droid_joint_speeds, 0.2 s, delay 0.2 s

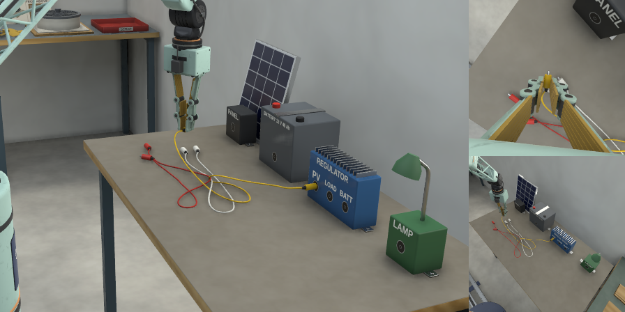R joints -38 53 83 0 44 3, 740 556 882, -1 0 -100, 57 -82 0, 14. Torso joints 148. Camera -2 -1384 1552, 40 85 -35, 91 -41 3

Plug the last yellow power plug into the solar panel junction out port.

[0.05, 0.12, -0.30, -0.02, 0.15, 0.71, 1.00, 0.000]
